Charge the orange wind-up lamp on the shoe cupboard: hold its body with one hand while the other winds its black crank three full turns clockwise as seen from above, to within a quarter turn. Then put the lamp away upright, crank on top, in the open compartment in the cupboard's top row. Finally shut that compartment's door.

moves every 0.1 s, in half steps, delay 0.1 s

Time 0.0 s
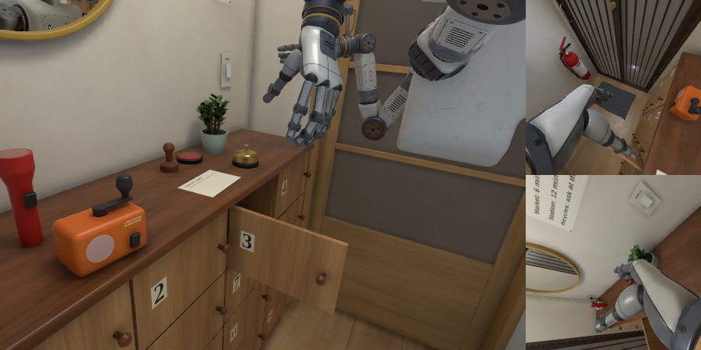C522 R523498488439497421426536556096t515488623i521606624m504606625r487607622l472604602e598554510 L510525376457589515464468588096t515512623i521394624m504394625r487393622l472396602e556479337

hold
R500504500 L500504500
R500516500e500516500 L500516500e500516500
R500532500e498532502 L500532500e500534500
R500544500e500544500 L500544500e500544500
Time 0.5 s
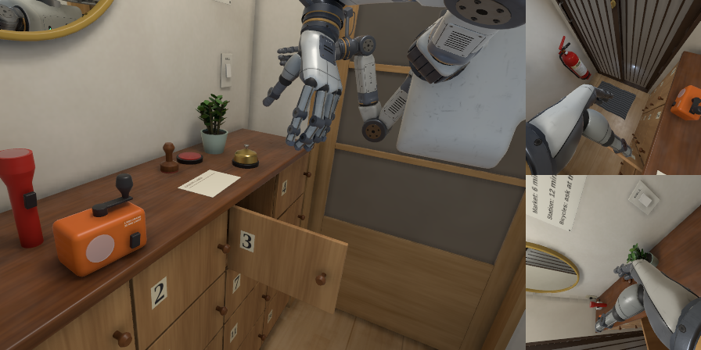C522 R523503488439497421426536556096t515488623i521606624m504606625r487607622l472604602e598558510 L510531376457589515464468588096t515512623i521394624m504394625r487393622l472396602e556483337

R500552500e510548494 L500552500e502542500
R500550500e510546494 L500550500e502540500
R500542500e502542498 L500542500e500540500
R500542500e500542500 L500540500e500542500
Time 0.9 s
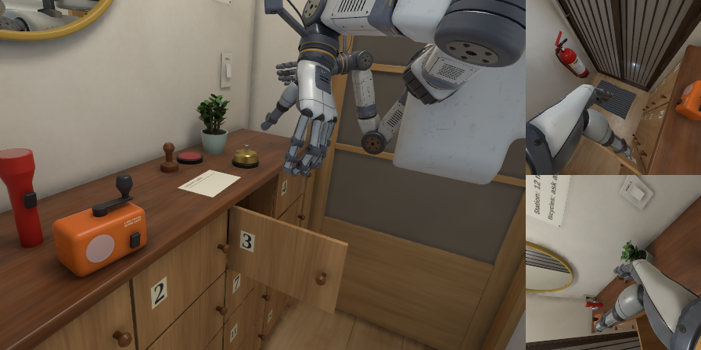C522 R523513488439497421426536556096t515488623i521606624m504606625r487607622l472604602e599568509 L510541376457589515464468588096t515512623i521394624m504394625r487393622l472396602e557491337

R500540500e498540502 L500540500e500542500
R500540500e498540502 L500542500e500542500
R500540500e498540502 L500540500e500542500
R500534500e492536504 L500532500e500542500
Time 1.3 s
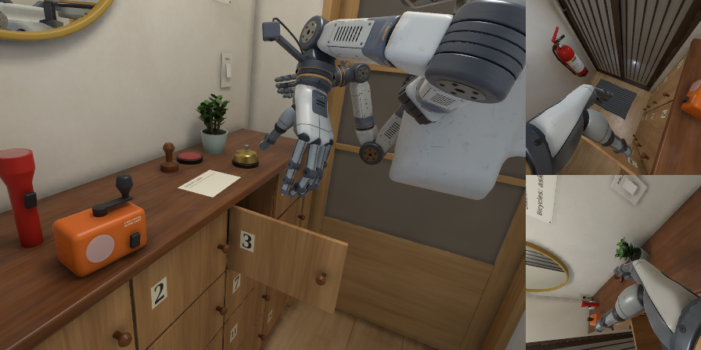C522 R523522488439497421426536556096t515488623i521606624m504606625r487607622l472604602e599577509 L510550376457589515464468588096t515512623i521394624m504394625r487393622l472396602e557501337

R500522500e488526507 L500522500e500536500
hold
L500500500
hold
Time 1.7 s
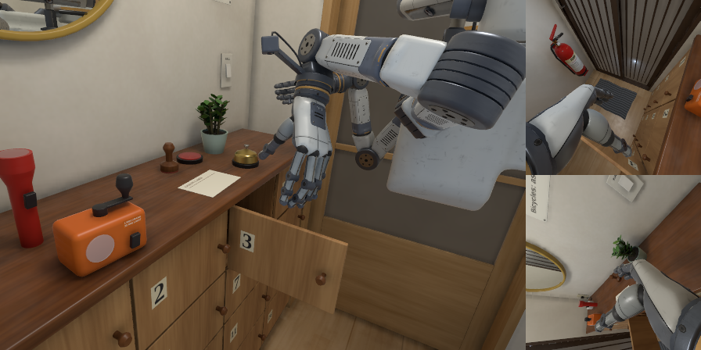C522 R523524488439497421426536556096t515488623i521606624m504606625r487607622l472604602e597580510 L510551376457589515464468588096t515512623i521394624m504394625r487393622l472396602e556505337

hold
hold
R500500500 L488492503512498499500e510488500
L474482509526496499500
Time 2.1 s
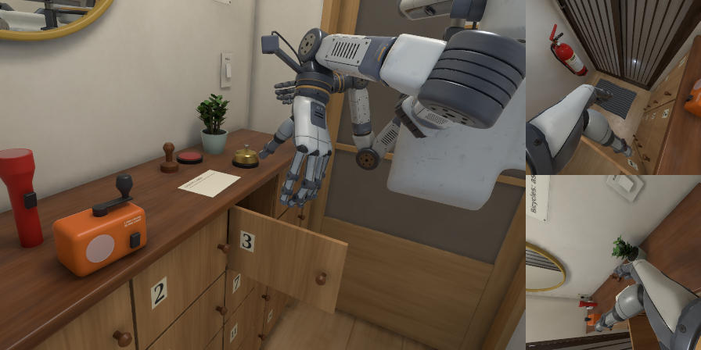C522 R523524488439497421426536556096t515488623i521606624m504606625r487607622l472604602e598580510 L509551377457589518463465586096t515512623i521394624m504394625r487393622l472396602e557504337

L461472512538492498500
L451462516548492498500e506506496
L443456520556492498500
L441456519556494498500
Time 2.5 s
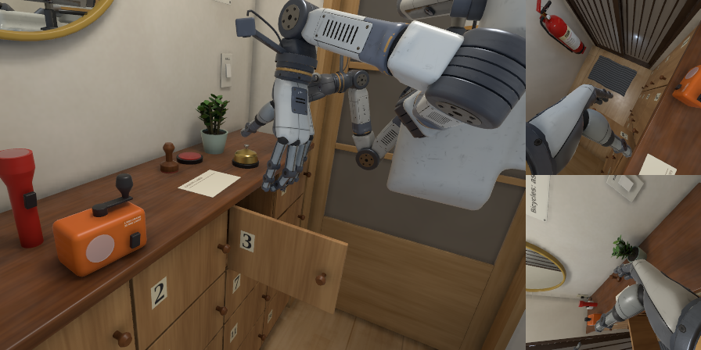C522 R523524488439497421426536556096t515488623i521606624m504606625r487607622l472604602e598580510 L499542381456578544458439567096t515512623i521394624m504394625r487393622l472396602e558505336

L439458521558494499500
L439460521558494497500
L441462521558494495500
L441466519558494495500
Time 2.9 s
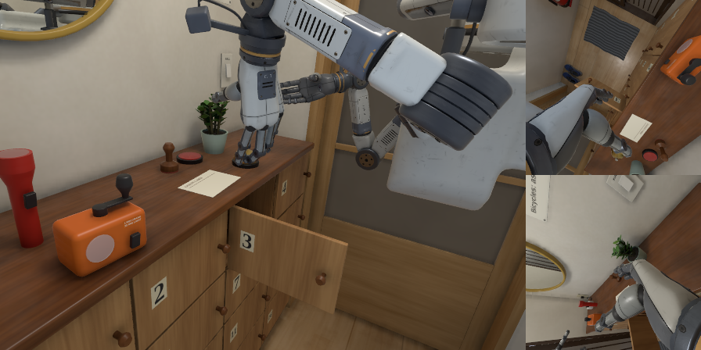C522 R523524488439497421426536556096t515488623i521606624m504606625r487607622l472604602e597580510 L484531388456550575452416527096t515512623i521394624m504394625r487393622l472396602e550513338

L443470520556494496500
L445472520556496496500
L445476520556496494500
L445478520558494495500
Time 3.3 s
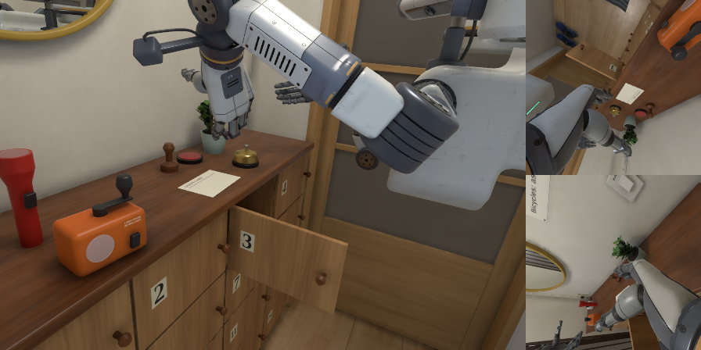C522 R523524488439497421426536556096t515488623i521606624m504606625r487607622l472604602e597580510 L473525392454520587449414493096t515512623i521394624m504394625r487393622l472396602e541522342

L445480518558492495500
L447480516558490497500
L449482514556490496500
L454482510556488496500
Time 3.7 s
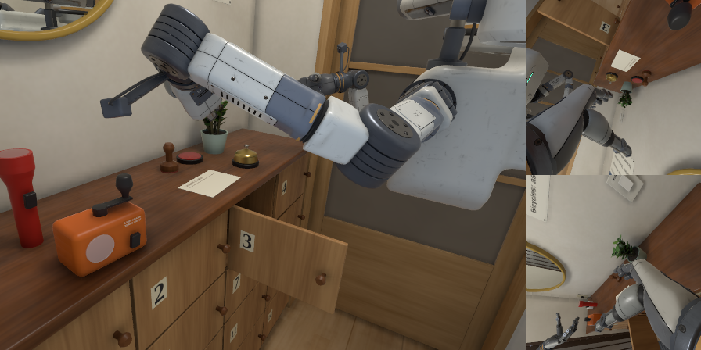C522 R523524488439497421426536556096t515488623i521606624m504606625r487607622l472604602e597580510 L462519395449484584448428454096t515512623i521394624m504394625r487393622l472396602e536529346

L458482510556484496500
L460482506554482496500
L468480503552480494500
L474480497552476492500e527518485
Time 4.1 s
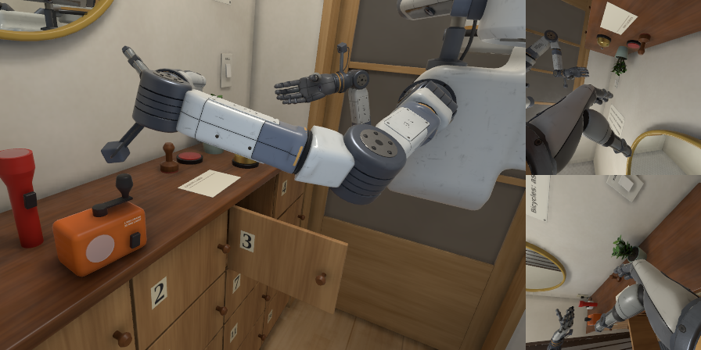C522 R523524488439497421426536556096t515488623i521606624m504606625r487607622l472604602e598580510 L452513396438454564454455423096t515512623i521394624m504394625r487393622l472396602e537535346

L484482493547474488500e533520481
L490484492543476486500
L495486488541474482500
L499486484539470478500
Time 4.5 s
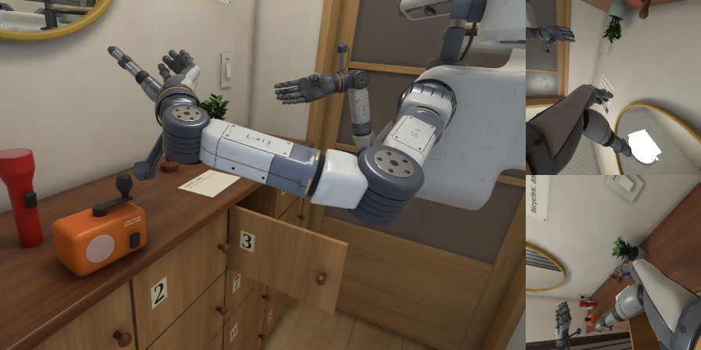C522 R523524488439497421426536556096t515488623i521606624m504606625r487607622l472604602e598580510 L449509393421446529470493405096t515512623i521394624m504394625r487393622l472396602e544541343

L503492478537466472500
L503500472535464470500
L501508472533464469500
L501514472533464469500
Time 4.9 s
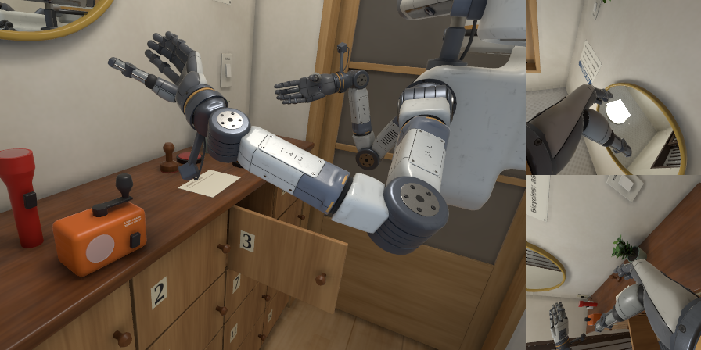C522 R523524488439497421426536556096t515488623i521606624m504606625r487607622l472604602e598580510 L449510388408461498494519402096t515512623i521394624m504394625r487393622l472396602e553551343

L499520476535466468500
L499526480537466468500
L497530484535468468500
L495532484538470466500
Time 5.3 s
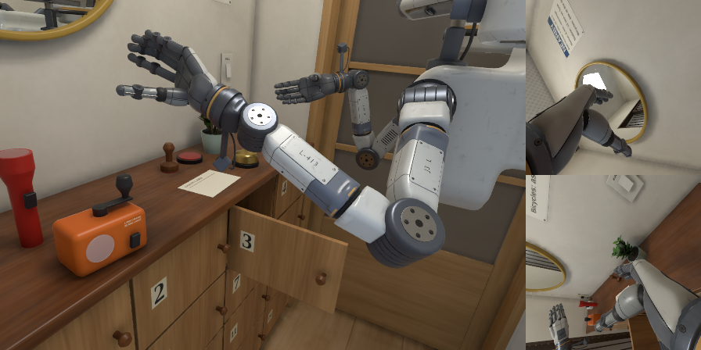C522 R523524488439497421426536556096t515488623i521606624m504606625r487607622l472604602e598580510 L449517381407493464530544415096t515512623i521394624m504394625r487393622l472396602e554560348

L493534482538474464500
L489536478538476462500
L487538473538482460500
L485538471536488458500
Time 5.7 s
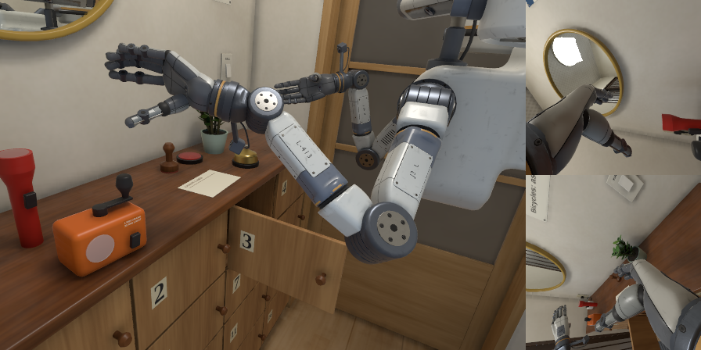C522 R523524488439497421426536556096t515488623i521606624m504606625r487607622l472604602e598580510 L447526376418532453557552436096t515512623i521394624m504394625r487393622l472396602e548561352

L481538467536492454500
L481536465534496453500
L482536463534504455500
L484536461536510456500
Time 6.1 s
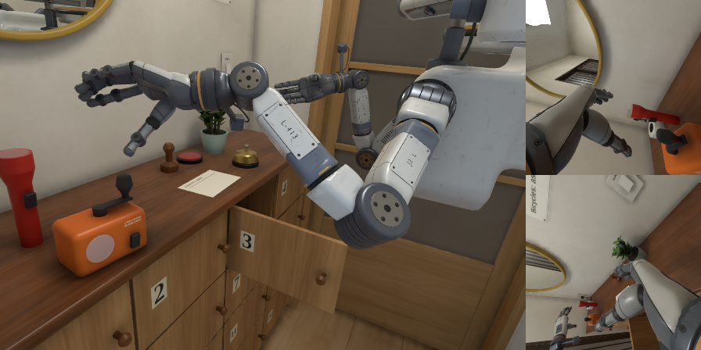C522 R523524488439497421426536556096t515488623i521606624m504606625r487607622l472604602e598580510 L443536368436568465574544449096t515512623i521394624m504394625r487393622l472396602e543552349

L490536460536514458500
L494534462534518463500
L496534464531520471500
L499536468527520479500
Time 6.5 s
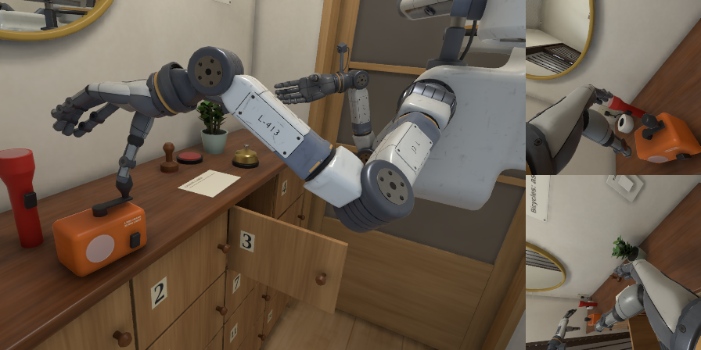C522 R523524488439497421426536556096t515488623i521606624m504606625r487607622l472604602e598580510 L443544360454588492578536448096t515512623i521394624m504394625r487393622l472396602e540544347

L501534470525518481500
L501532472523516483500
L501526478519514487500
L501520486514510491500
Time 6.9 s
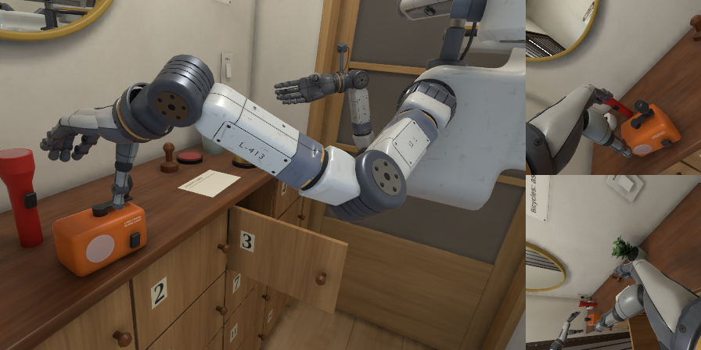C522 R523524488439497421426536556096t515488623i521606624m504606625r487607622l472604602e598580510 L444551356464593511576536445096t515512623i521394624m504394625r487393622l472396602e537541348

L500510492
L500504496502502498500
hold
hold
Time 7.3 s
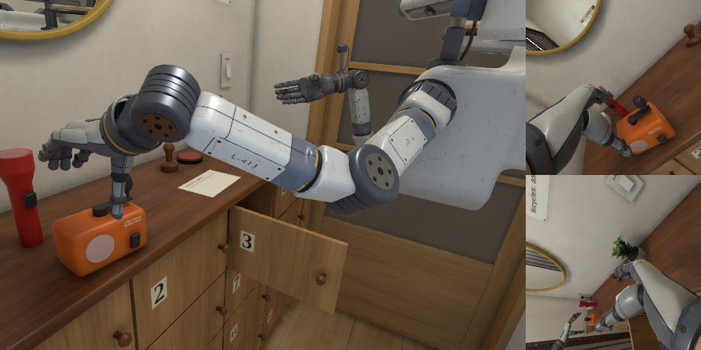C522 R523524488439497421426536556096t515488623i521606624m504606625r487607622l472604602e598580510 L444552355466593514575536445096t515512623i521394624m504394625r487393622l472396602e536540349

L500502500
L500520500
L498542500
L496562502
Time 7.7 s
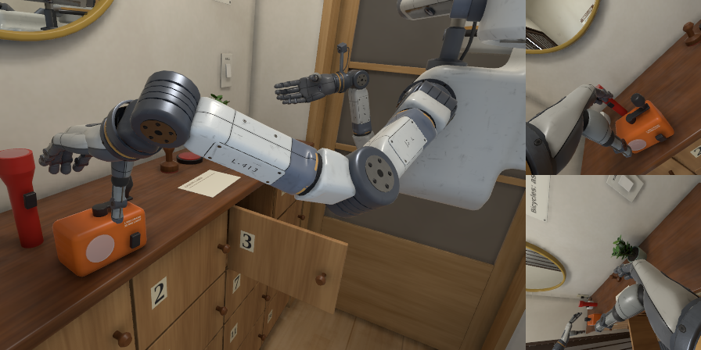C522 R523524488439497421426536556096t515488623i521606624m504606625r487607622l472604602e598580510 L444558355466593514575536445096t515512623i521394624m504394625r487393622l472396602e536543349

L496570502
L496566504
L494554504
L492542504
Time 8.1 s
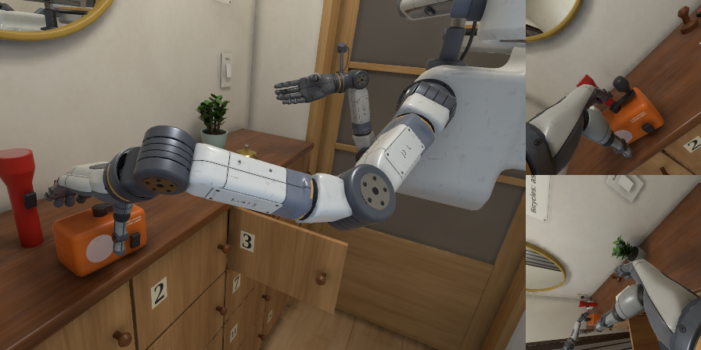C522 R523524488439497421426536556096t515488623i521606624m504606625r487607622l472604602e598580510 L442571356466593514575536445096t515512623i521394624m504394625r487393622l472396602e537549351

L492532504
L496518502
L500510500
Li500504501
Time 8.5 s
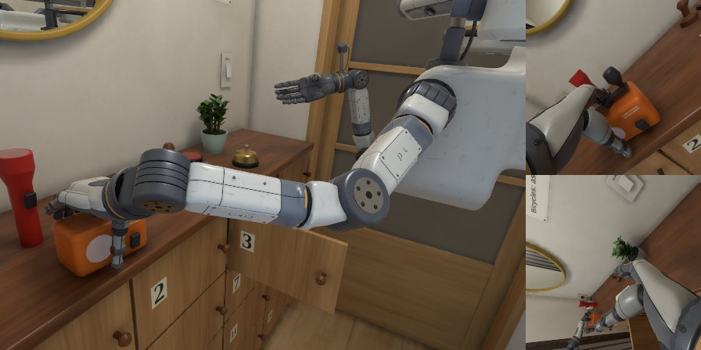C522 R523524488439497421426536556096t515488623i521606624m504606625r487607622l472604602e598580510 L441573356465593514575537445096t515512623i521392623m504394625r487393622l472396602e536550353

Li500504502
Lt500496501m500505500r500505500l500503502
Li500502501
Lt500493501m500505500r500505500l500503502
Lt500493500i500503501m500505500r500505500l500504502
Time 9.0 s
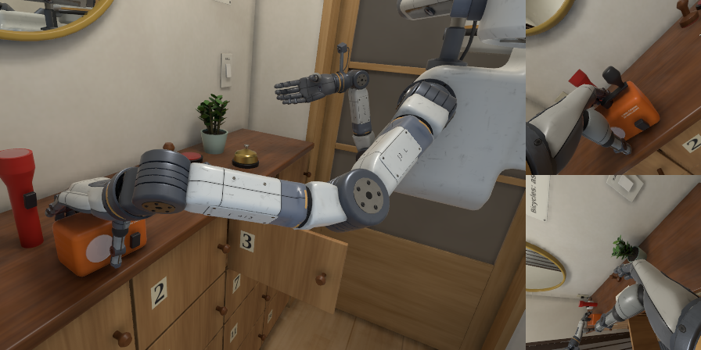C522 R523524488439497421426536556096t515488623i521606624m504606625r487607622l472604602e598580510 L441573356465593514575537445095t515505624i521391623m504399625r488399622l472399604e536550353

Lm500505500r500505500
Lt500495500m500505500r500505500l500503501
Lt500494500m500505500r500505500
Lt500493500m500505500r500505500
